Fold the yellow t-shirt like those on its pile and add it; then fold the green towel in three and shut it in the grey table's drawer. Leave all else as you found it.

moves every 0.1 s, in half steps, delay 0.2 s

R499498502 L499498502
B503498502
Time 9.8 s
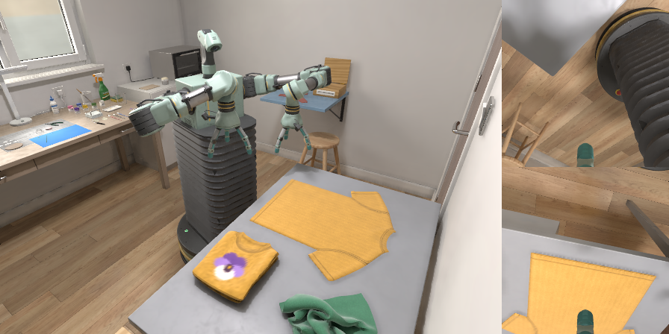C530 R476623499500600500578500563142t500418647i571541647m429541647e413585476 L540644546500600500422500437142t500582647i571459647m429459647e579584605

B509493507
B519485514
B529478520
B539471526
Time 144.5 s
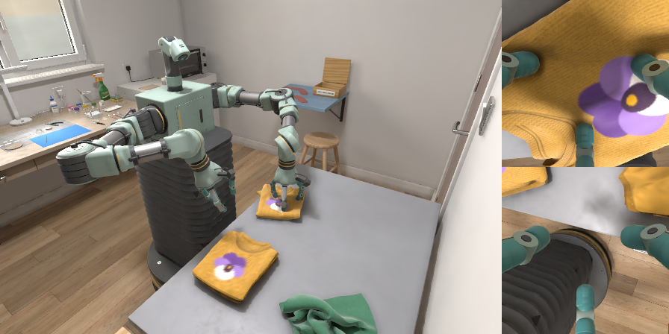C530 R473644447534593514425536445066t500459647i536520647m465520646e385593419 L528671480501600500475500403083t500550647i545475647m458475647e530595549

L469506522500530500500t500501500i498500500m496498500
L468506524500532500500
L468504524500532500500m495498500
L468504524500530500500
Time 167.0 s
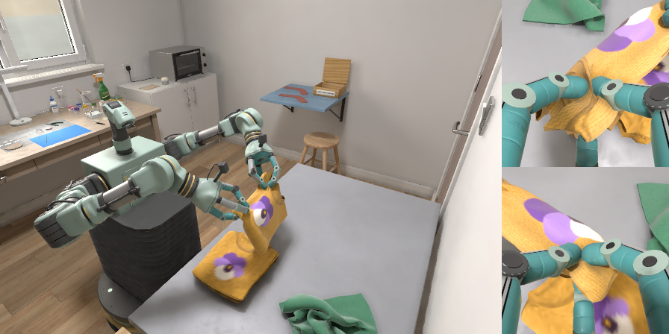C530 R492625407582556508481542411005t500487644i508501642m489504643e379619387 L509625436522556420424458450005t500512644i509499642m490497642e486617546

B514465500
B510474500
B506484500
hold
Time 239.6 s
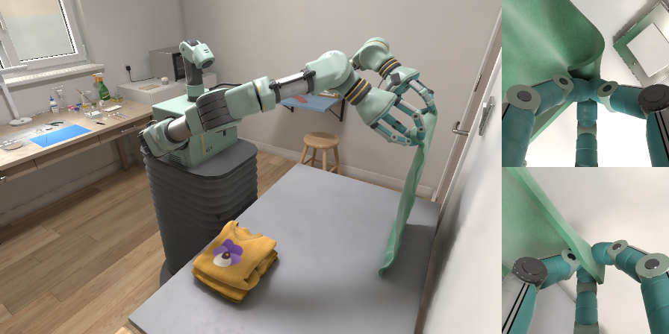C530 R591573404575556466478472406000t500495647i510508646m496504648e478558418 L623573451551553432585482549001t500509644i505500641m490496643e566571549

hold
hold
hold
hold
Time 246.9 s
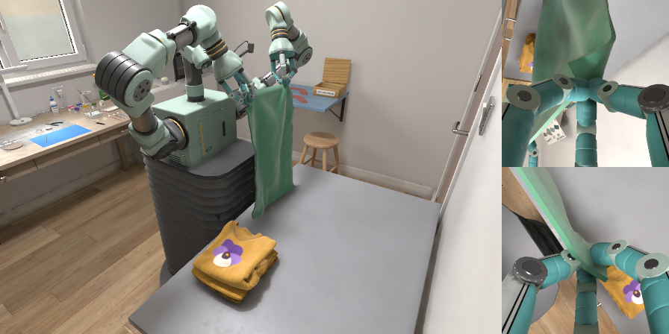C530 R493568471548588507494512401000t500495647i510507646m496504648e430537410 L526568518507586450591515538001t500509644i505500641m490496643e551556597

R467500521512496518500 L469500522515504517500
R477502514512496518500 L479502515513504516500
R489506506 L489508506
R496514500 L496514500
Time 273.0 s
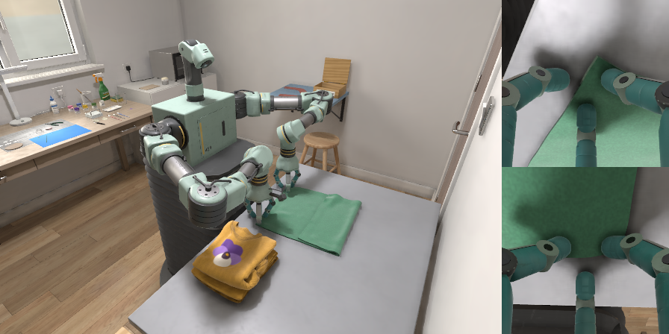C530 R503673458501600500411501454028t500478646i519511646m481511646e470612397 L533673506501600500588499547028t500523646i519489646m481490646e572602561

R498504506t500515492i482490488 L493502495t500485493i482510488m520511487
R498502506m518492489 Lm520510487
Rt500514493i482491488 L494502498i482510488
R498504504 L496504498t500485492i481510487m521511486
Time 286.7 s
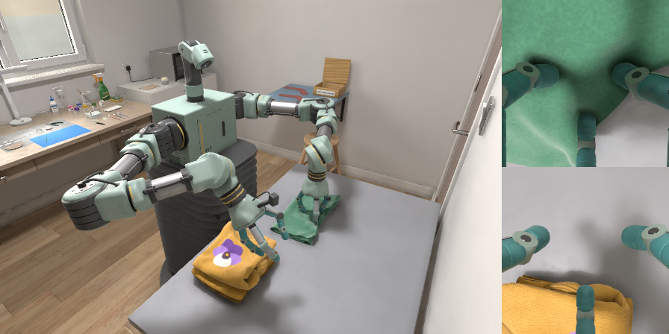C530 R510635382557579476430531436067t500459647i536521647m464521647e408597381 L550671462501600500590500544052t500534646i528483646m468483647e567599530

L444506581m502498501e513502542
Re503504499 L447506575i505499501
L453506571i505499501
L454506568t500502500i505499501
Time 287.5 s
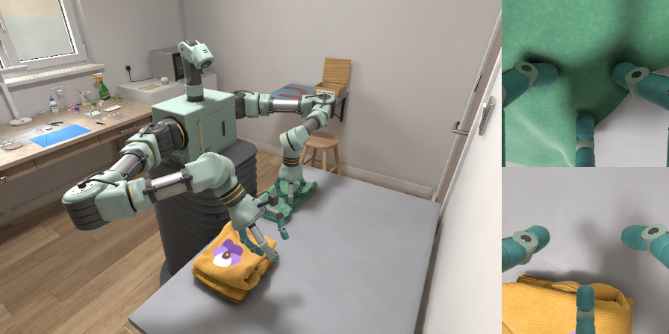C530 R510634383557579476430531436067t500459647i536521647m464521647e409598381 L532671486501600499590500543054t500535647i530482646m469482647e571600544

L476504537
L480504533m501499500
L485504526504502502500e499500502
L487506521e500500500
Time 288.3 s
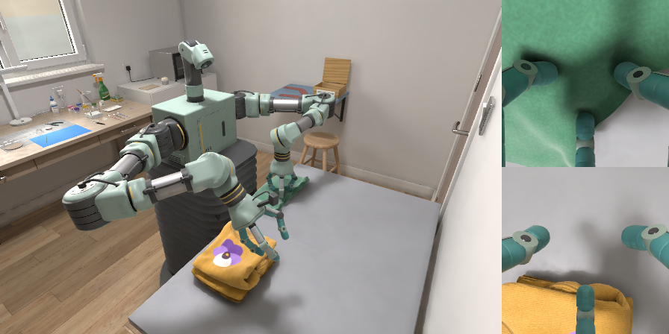C530 R510634383557579476430531436067t500459647i536521647m464521647e409598381 L526671495501600500591499542054t500536646i530483646m470483646e571600547

hold
L499490508
L499476508
L499462508m499498501
L502454505498502499500m499499501
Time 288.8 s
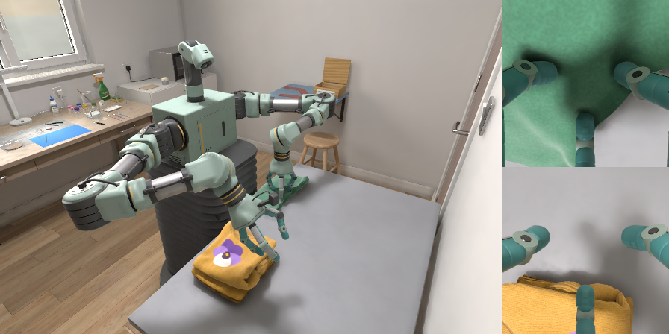C530 R510634383557579476430531436067t500459647i536521647m464521647e409598381 L526671496501600500591500542054t500535647i531483646m470482646e571600547

L506450507493510495500t500499499i498500499m499501500
L510452506488516488500i497501500
L508466506489516489500i497501500
Li498501500m500501500
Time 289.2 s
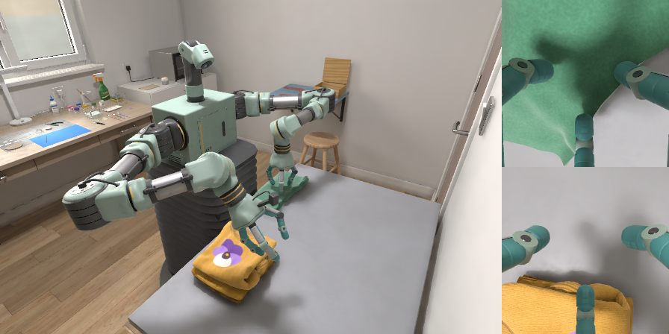C530 R510634383557579476430531436067t500459647i536521647m464521647e409598381 L526663497502600498592499539057t500536647i533481647m469481647e571595549

L501494503496504498500
hold
hold
hold
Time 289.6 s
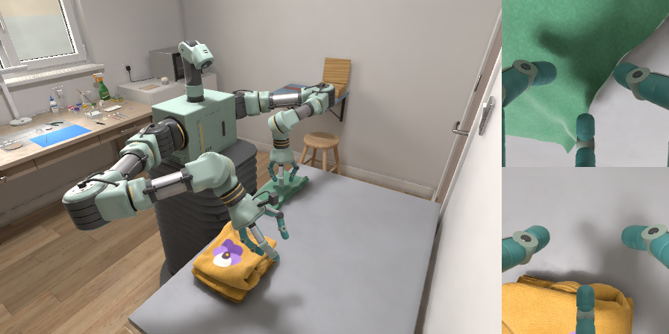C530 R510634383557579476430531436067t500459647i536521647m464521647e409598381 L527660497506600494594497534054t500535646i531482647m469482647e571592551

B495501500
B487501500
B477502500
B467503500
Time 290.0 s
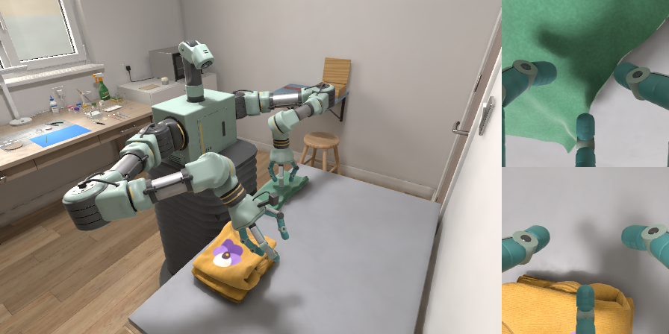C530 R510635383556579476430531436067t500459647i536521647m464521647e408598382 L527660497505600494594497534054t500535646i531483647m469483647e571592552

B458504500
B450505500
B443505500
B437506500
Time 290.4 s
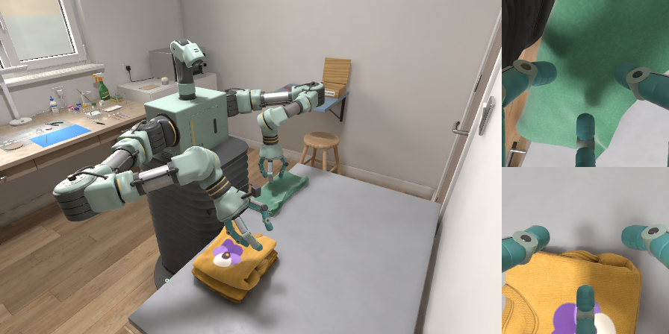C530 R498634393557579476430531436067t500459647i536521647m464521647e398598390 L516660507506600493594497534054t500535646i531483647m469483647e562592560

B432506501
B428507501
B426507500
B426507500
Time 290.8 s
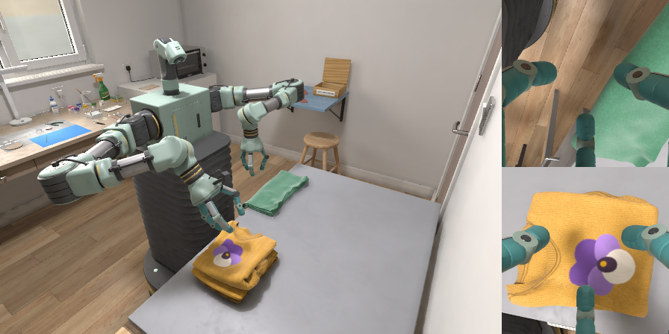C530 R479634409557579476430531436067t500459647i536521647m464521647e380598406 L496660524505600494594497534054t500535646i531483647m469483647e543592576

B426507500
B428507500
B431507500
B436506500
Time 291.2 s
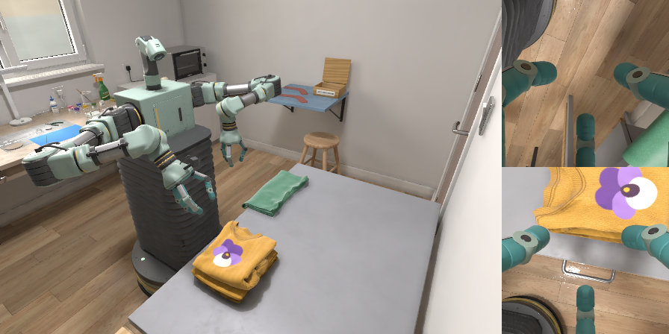C530 R456634429557579476430531436067t500459647i536521647m464521647e358598425 L473660543506600493594497534054t500535646i531483647m469483647e520592595

B442505500
B449505500
B456504500
B465503500
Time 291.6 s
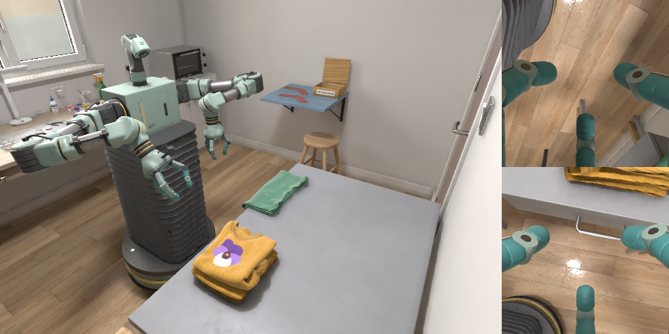C530 R437634446557579476430531436067t500459647i536521647m464521647e338598442 L454660560506600493594497534054t500535646i531483647m469483647e500592613

B475502500
B485502500
hold
hold
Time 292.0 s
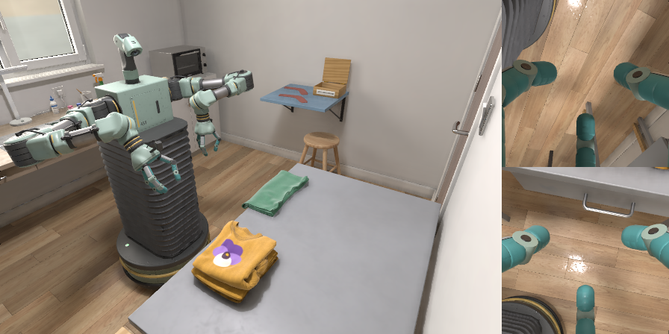C530 R426634454557579476430531436067t500459647i536521647m464521647e326598452 L444660569506600493594497534054t500535646i531483647m469483647e489592622

hold
hold
hold
hold
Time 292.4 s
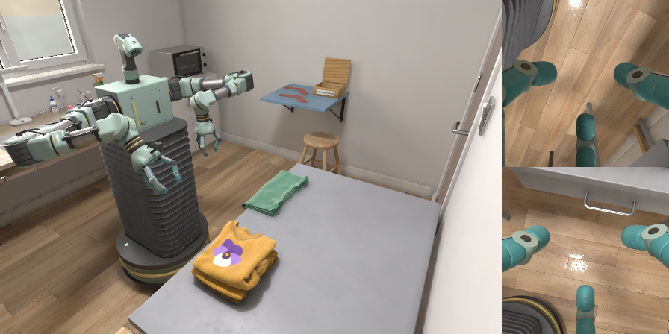C530 R427635454556579476430531436067t500459647i536521647m464521647e325598453 L444660569505600494594497534054t500535646i531483647m469483647e487592624

hold
hold
hold
R498502504 L499502502
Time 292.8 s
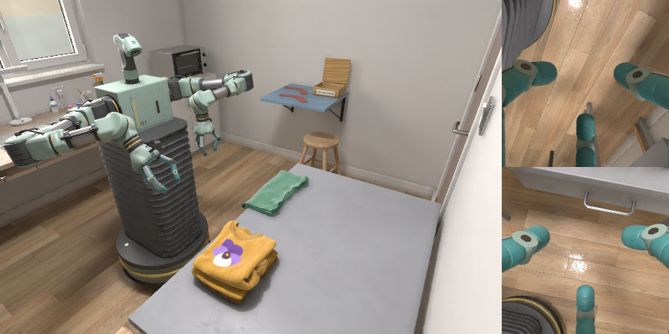C530 R426634455557579476430531436067t500459647i536521647m464521647e325598453 L443660569506600493594497534054t500535646i531483647m469483647e487592623

R498512504e504516500 L498514504e500518500
R498528504e504532500 L498530504e500534500
R499546502e504548500 L498548504e500550500
R499556502e503556499 L499556502e500558500
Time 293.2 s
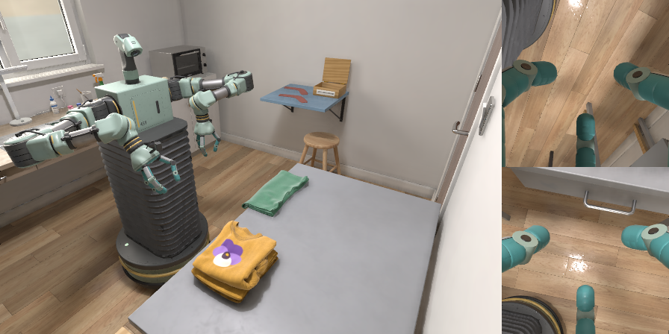C530 R426635455557579476430531436067t500459647i536521647m464521647e325598453 L443661569506600493594497534054t500535646i531483647m469483647e488592623

R499560502e503560499 L499560502e500562500
R499556502e503558499 L499556502e500560500
R499550502e504556500 L499552502e500556500
R499550502e504554500 L499552502e500554500
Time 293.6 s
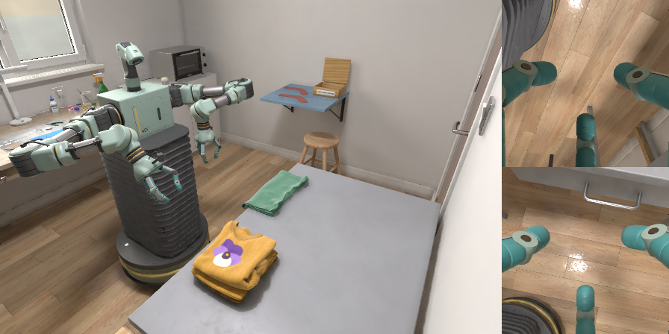C530 R426646455557579476430531436067t500459647i536521647m464521647e325607453 L443671569505600494594497534054t500535646i531483647m469483647e488602623

R498550504e504554500 L499552502e500554500
R498552504e504554500 L499552502e499556502
R499550502e504556500 L499552502e499556502
R499552502e504558500 L499554502e499558502
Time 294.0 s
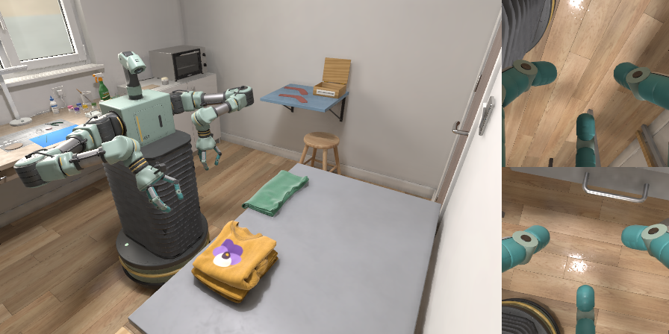C530 R426655455557579476430531436067t500459647i536521647m464521647e325617453 L443681569506600493594497534054t500535646i531483647m469483647e488611623

R499548502e504558500 L499550502e499556502
R501540503e504552500 L499540502e498548504
R501524503e503536499 L499526502
hold
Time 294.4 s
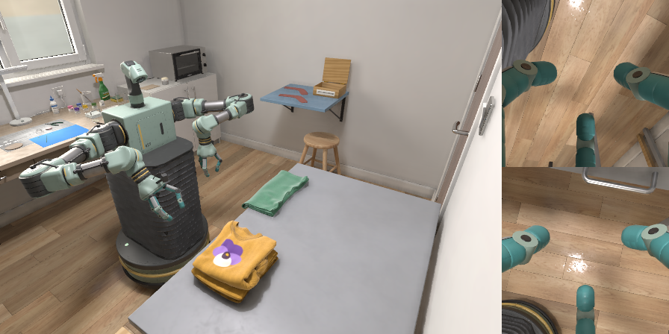C530 R426665455557579476430531436067t500459647i536521647m464521647e325626453 L443690569505600493594497534054t500535646i531483647m469483647e488621623

L501500503
hold
hold
L499500502
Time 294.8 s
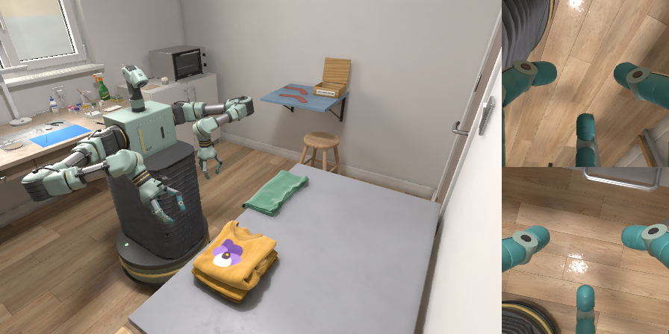C530 R426667455557579476430531436067t500459647i536521647m464521647e325631453 L443692569506600493594497534054t500535646i531483647m469483647e487624623

hold
R504504495 L504494502499506497500
R513512484 L517488501496518494500
R521522470 L529480499494530493500
R527526466 L535478499492536492500
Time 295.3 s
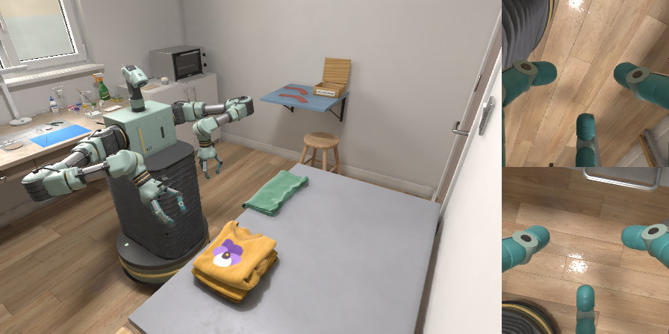C530 R427667454557579476430531436067t500459647i536521647m464521647e325631453 L444692569506600493595496532054t500535646i531483647m469483647e487624624

R529528462 L537476500493538491500
R528528464 L537476500491538490500
R527526461 L535476499491536490500
R528526464 L535476499493536491500
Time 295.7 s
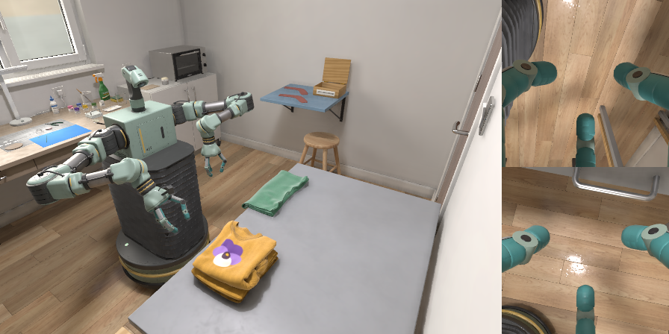C530 R431672448557579476430531436067t500459647i536521647m464521647e328633453 L450689568509599488599493513054t500535646i531483647m469483647e487621629

R529526462 L535476499493536491500
R528528464 L538476498493538491500
R528528464 L538476498493538491500
R528526464 L537476500491536490500
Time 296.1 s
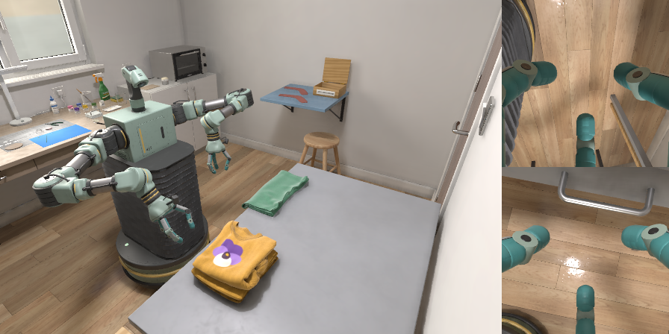C530 R436677441556579476430531436067t500459647i536521647m464521647e332635453 L456685568511598481599487491054t500535646i531483647m469483647e487618637

R529526462 L535476499491536490500
R529526462 L535476499491536490500
R521522470 L529480499495530491500
R514512482 L518486499
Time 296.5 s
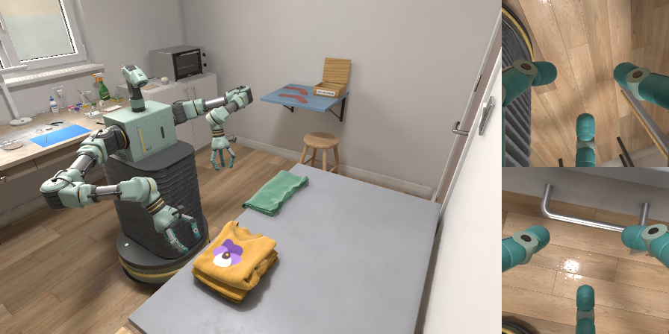C530 R442682435556579476430531436067t500459647i536521647m464521647e337638453 L463681567512596474594481471054t500535646i531483647m469483647e486617644

L508494501499508497500e498494506
hold
hold
hold
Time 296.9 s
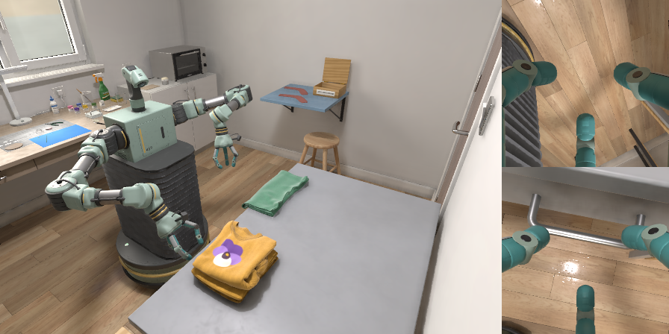C530 R444685431556579476430531436067t500459647i536521647m464521647e340640453 L466679567512595471589477461054t500535646i531483647m469483647e485616648

L497498501
R499500502498502499500i499500500m501499500 L500496500
R509506504497510497500t500504499i494497499m506497499 L509492499499510493500
R518514503497518492500t500503500i497498500m503498500 L521488496499520487500
R526520505496524490500t500502500i499499500m501499500 L530486495499530482500
R523522501494524489500t500508499i491494498m509494498 L535484495500532480500
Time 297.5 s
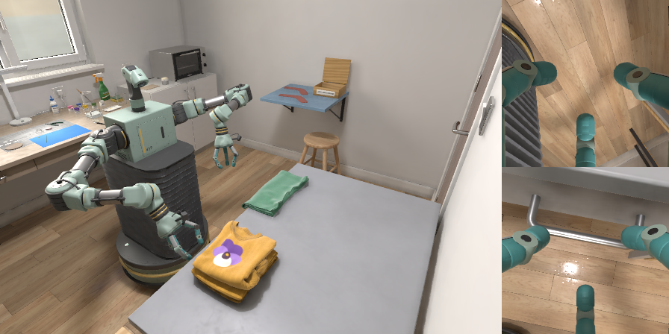C530 R444685431557579475429531437065t500459646i535520647m465520647e341640453 L466679567512595471588477460054t500535646i531483647m469483647e485615649

R520522498494518493500t500503500i498499500m502499500 L535484495498532480500
R518522494t500505499i493496498m507496498 L535482495499532478500
R516520492t500498501i503502501m497502501 L535484495499532478500
R512520492 L535484495499532478500
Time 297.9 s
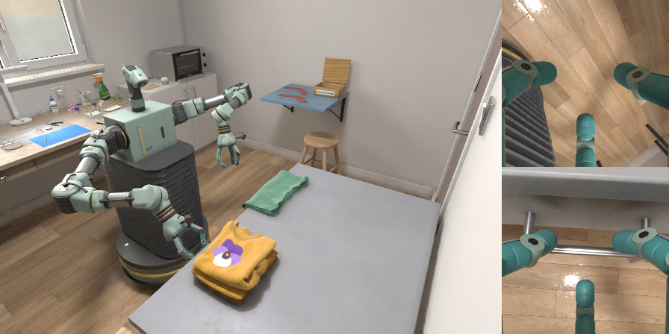C530 R449689431557575465423533445050t500466646i528516646m472516646e344643453 L472677565517593468577467445054t500535646i531483647m469483647e484614651

R511516494 L535484493498532480500
R506510496t500504500i497498500m503498500 L535484495498532480500
R505504498t500504499i495497499m505497499 L535484495500530480500
Rt500511497i487492496m513492496 L533484494499530478500
